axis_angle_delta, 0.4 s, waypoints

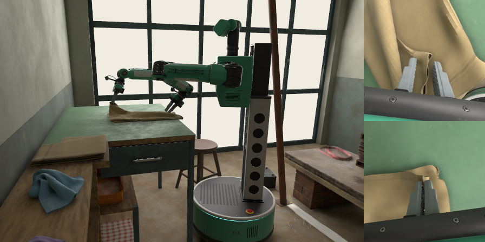R 848 -50 896, 27 36 -89, 45 -87 -21, 3. L 471 -88 834, 61 27 -74, -46 -64 -61, 26. Base. Camera 203 1714 1225, 9 -97 -25, -100 -10 1

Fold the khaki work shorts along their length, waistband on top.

right gripper: 0.2
left position: 0.5 1.1 -0.2
base: 0.0 0.0 0.0
